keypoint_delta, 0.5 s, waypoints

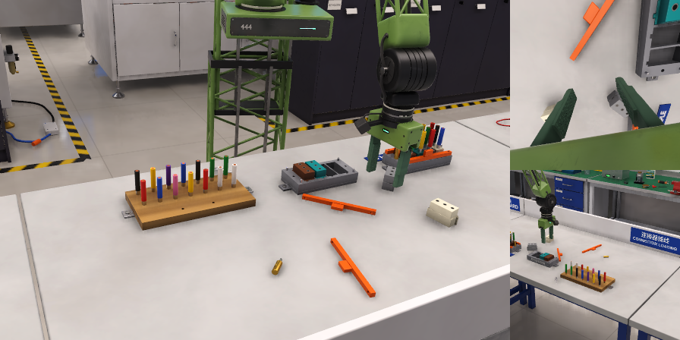R 318 516 999, 0 100 1, -56 -1 83, 69. Base. Camera 583, 3 46 89, 100 -6 0

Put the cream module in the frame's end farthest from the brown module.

R622507439507500503494501493 B500500500
